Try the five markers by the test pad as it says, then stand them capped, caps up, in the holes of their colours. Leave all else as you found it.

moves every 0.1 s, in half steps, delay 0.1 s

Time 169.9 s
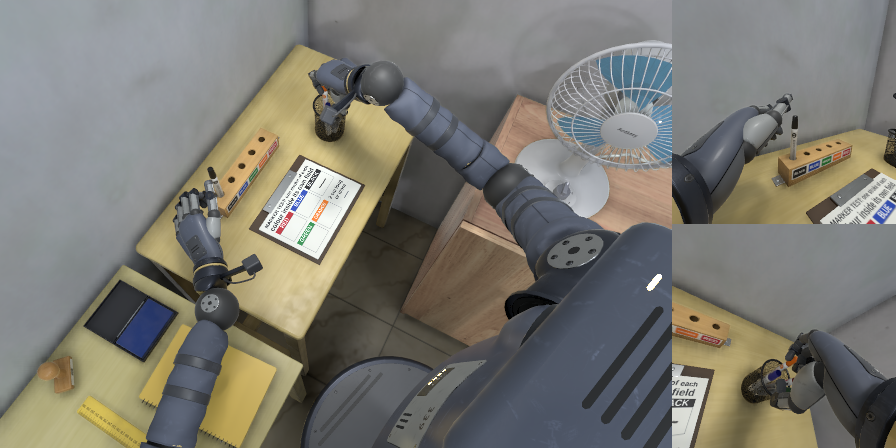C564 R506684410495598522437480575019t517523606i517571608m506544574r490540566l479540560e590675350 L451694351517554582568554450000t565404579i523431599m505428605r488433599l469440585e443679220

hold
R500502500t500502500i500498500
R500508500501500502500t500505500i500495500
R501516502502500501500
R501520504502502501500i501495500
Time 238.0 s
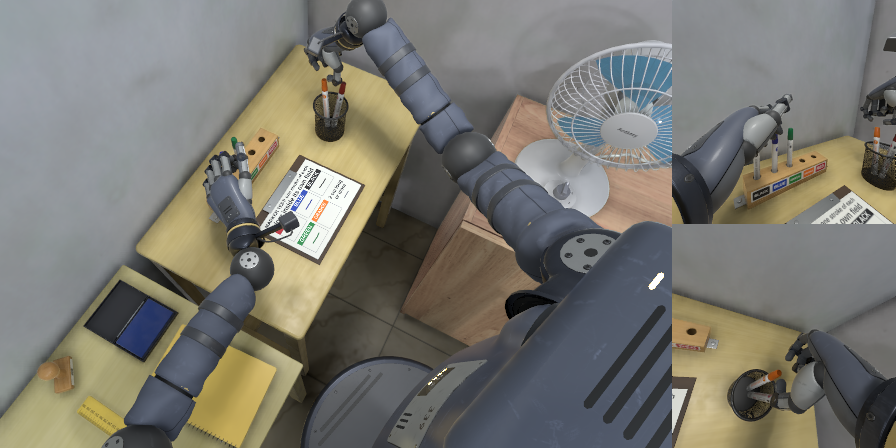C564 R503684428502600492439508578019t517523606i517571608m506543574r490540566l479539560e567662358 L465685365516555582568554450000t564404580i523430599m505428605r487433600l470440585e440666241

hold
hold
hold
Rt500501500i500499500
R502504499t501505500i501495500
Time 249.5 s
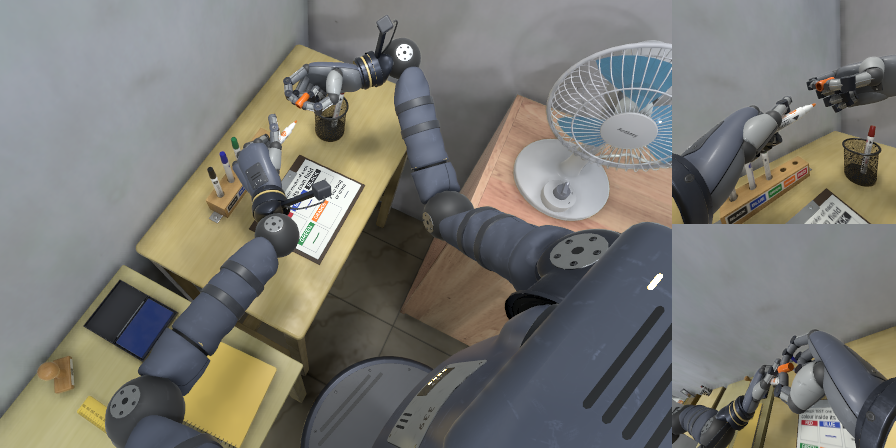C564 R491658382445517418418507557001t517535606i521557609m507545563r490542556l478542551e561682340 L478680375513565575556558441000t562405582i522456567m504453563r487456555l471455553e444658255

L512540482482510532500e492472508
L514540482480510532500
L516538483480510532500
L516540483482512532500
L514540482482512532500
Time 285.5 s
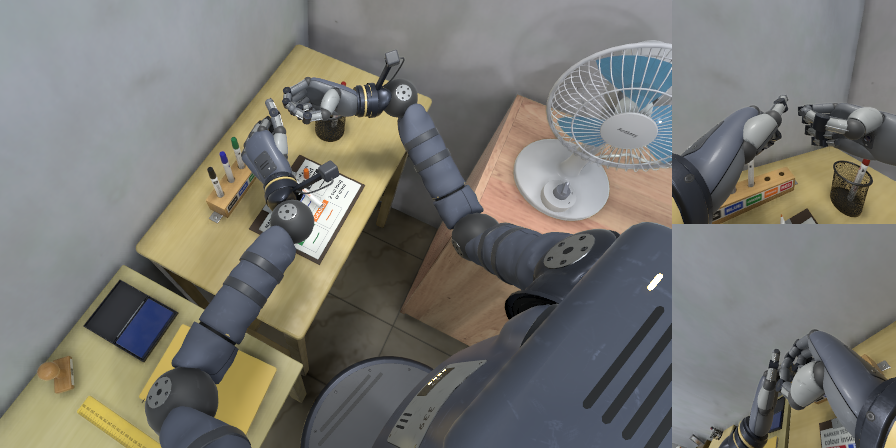C564 R487659380429495429429500571000t518542605i519552607m507543573r490541565l479539559e577691332 L481674382516553583570553452000t557401578i522449568m505450570r488453567l470454561e453665259

Rt502510494i502491495m500500498r500500498 Li501500496
R501500498504498501500t501505496i501496497 L494504493t501500501i500500503m500500504r500500504l500500503
R503500497508494500500t500495500i499506500m500500502r500500502l500500501 L485510483t505502501i499499518m500496521r500496521l500497514
R507500494516488500500t499486502i498515501l500500502 L471518470t507503501i499488529m500482535r500488529l500491521
R508498490525484502500t499484502i498515502 L460526457t507503501i500482527m500483527r499482526l499487520
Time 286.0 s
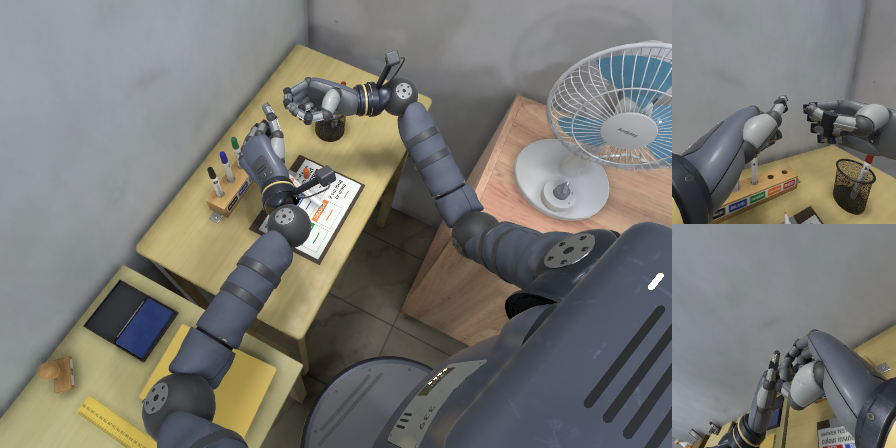C564 R488660379432498427427497568000t518540605i519555606m507543572r490540564l479539557e577690333 L479676380516553583570553452000t558402579i522450577m504449581r488452578l470454569e452666257

R509498487529480501500t500489501i499510501m500500502r500500502l500500502 L451530449t505502501m500487514r499486514l499490511e462510444
R510500485529478501500t500496499 L450532445498502501500i500491506m500491506r500491507l499494505e461508440
R512500484532478502500 L453532448i500496502e466508443
R513500486532478502500 L457530454r500498501e473510447
R511498487531478500500 L468520467e483506461
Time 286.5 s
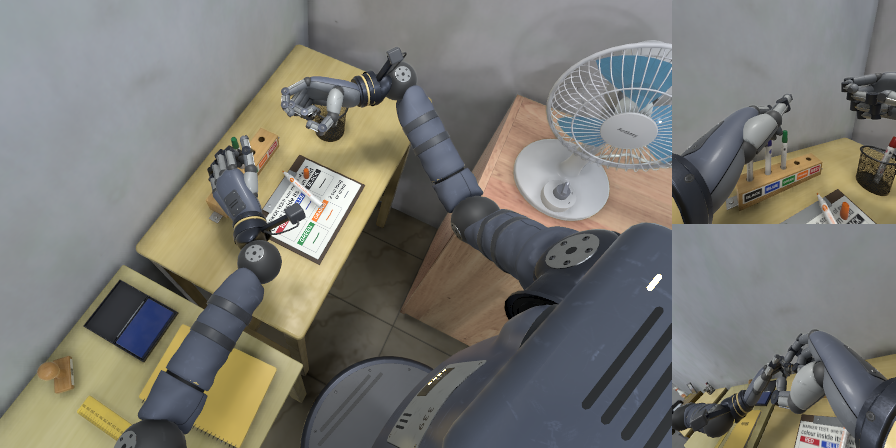C564 R491660375446519418416480550014t517526606i517568608m507543574r490540566l479539560e576686339 L467684366517554582570553451000t564404580i522431599m505429605r488434600l470441585e443669243

R510500485531478500500i500499500 L480512480e492502477
R511504487532478502500 L492506492
R508506490532476502500
R501512496531478500500
R494518502533478499500
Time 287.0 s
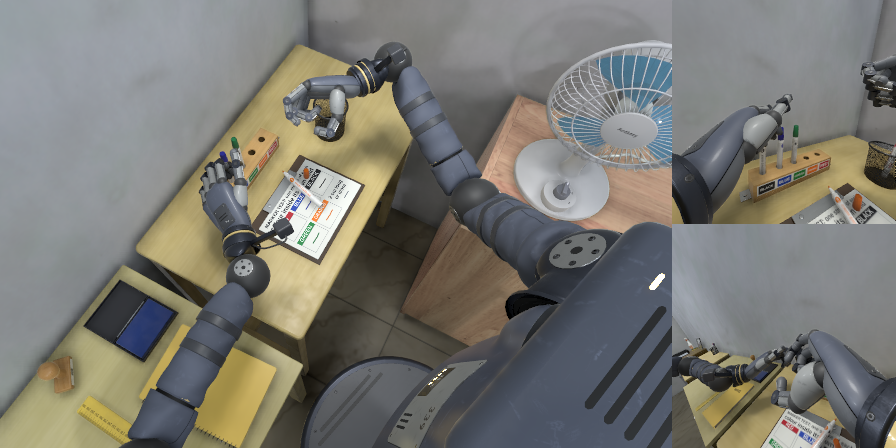C564 R494662372463543417408468524014t517526606i517567608m507543574r490540566l479539560e574680345 L463686362517554582570553451000t564404580i522431599m505428605r487433599l470441585e441670237

R489522505532478502500
R488526507532478502500
R486530508531478500500
R486528508531478500500
R486528508532478502500
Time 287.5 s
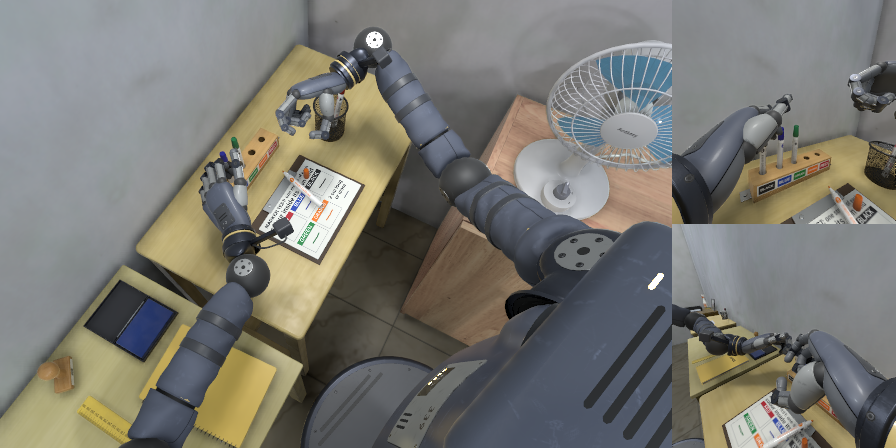C564 R492670374479566427407464494014t517526606i517567608m507543574r490540566l479539560e568672351 L463686362517554582570553451000t564404580i522431599m505428605r487433599l470441585e441670237

R486530508533478501500
R486530508533480501500
R486530508531478500500
R486530508531478500500
R486530508532478502500
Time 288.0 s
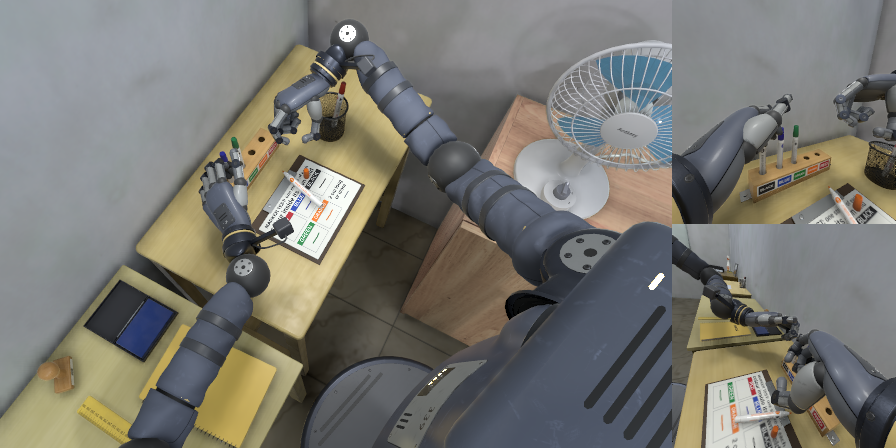C564 R488679377492584447411469465014t517526606i517567608m507543574r490540566l479539560e561664355 L463686362517554582570553451000t564404580i522431599m505428605r487433599l470441585e441670237

R488530507532478502500
R488530507533478501500
R487532506532480502500
R487534506532480502500
R490544503529480501500
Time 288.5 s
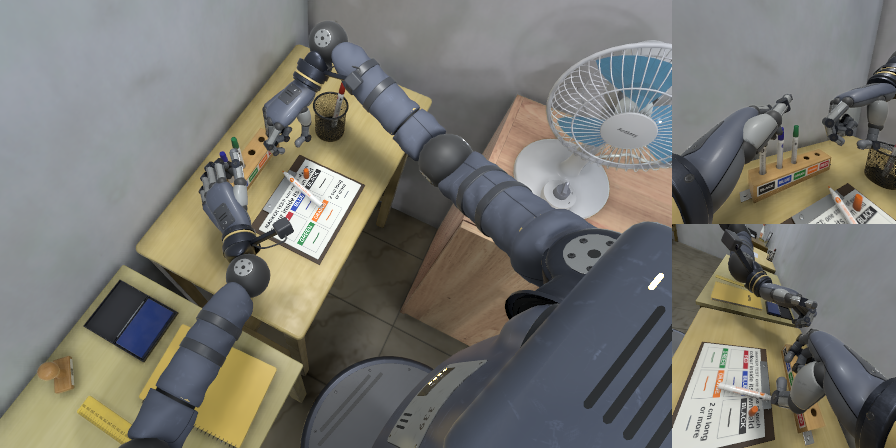C564 R485688380498596473421482441014t517526606i517567608m507543574r490540566l479539560e556660355 L463686362517554582570553451000t564404580i522431599m505428605r487433599l470441585e441670237

R494554502527482501500
R496566499523484502500
R499570498521484501500
R501562496518488499500
R499548496515492500500
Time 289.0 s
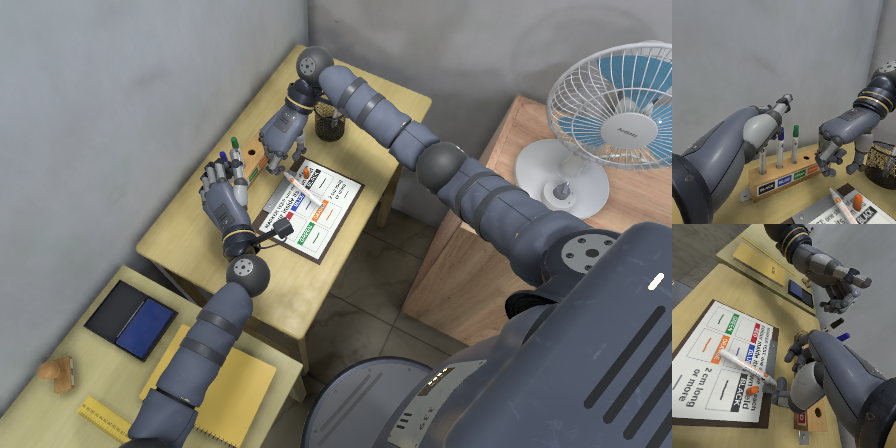C564 R484704381500600495432497426014t517526606i517567608m507543574r490540566l479539560e556663353 L463686362517554582570553451000t564404580i522431599m505428605r487433599l470441585e441670237

R499528498
R500510500502498501500
hold
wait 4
R502498499
hold
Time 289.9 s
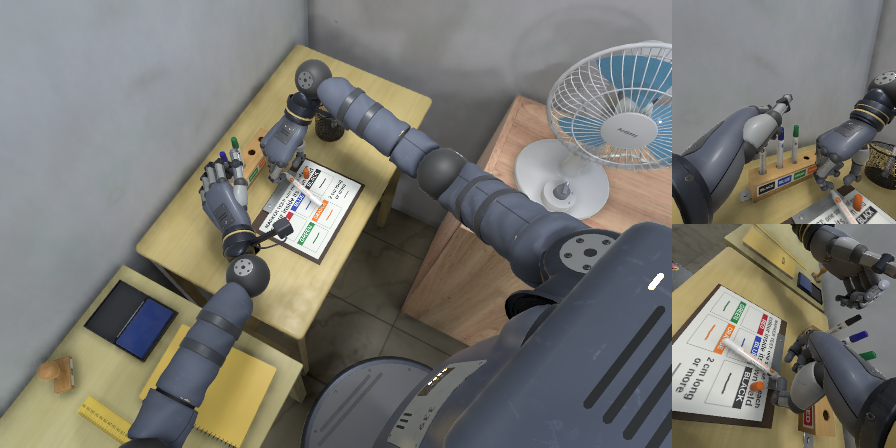C564 R484710381500600500435500424014t517526606i517567608m507543574r490540566l479539560e556666352 L463686362517554582570553451000t564404580i522431599m505428605r487433599l470441585e441670237

hold
R500500500
hold
R500502500
R500508500
R500516500
R499524498
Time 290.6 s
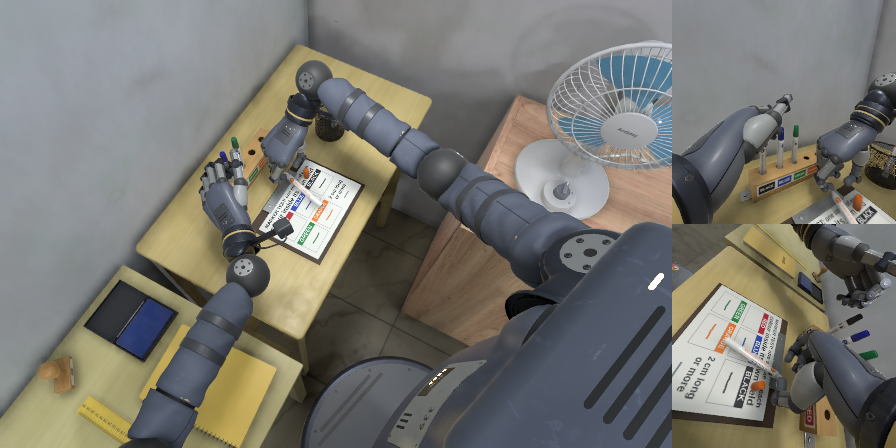C564 R484711381500600500435500424014t517526606i517567608m507543574r490540566l479539560e556666352 L463686362517554582570553451000t564404580i522431599m505428605r487433599l470441585e441670237

R498528499
R498528501
R500522500
R500516500500502500500
R500510500
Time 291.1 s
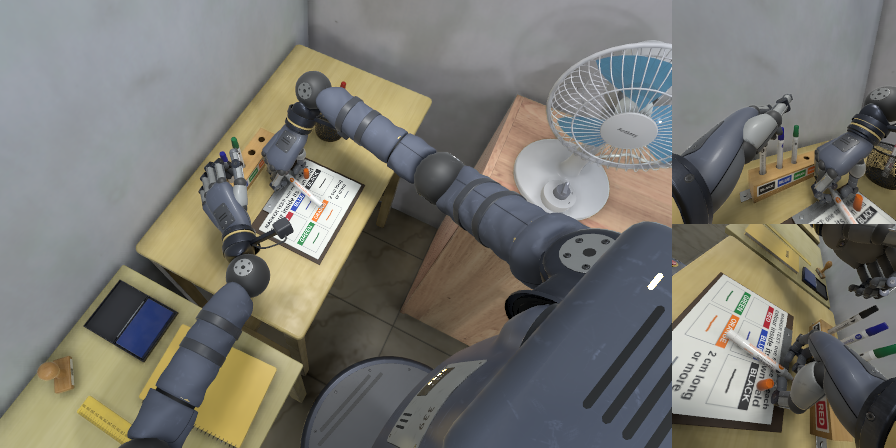C564 R484717381500600500434500424014t517526606i517567608m507543574r490540566l479539560e555667351 L463686362517554582570553451000t564404580i522431599m505428605r487433599l470441585e441670237

R500504500
hold
R502500499
hold
Rt500505500i500495500
R500500500
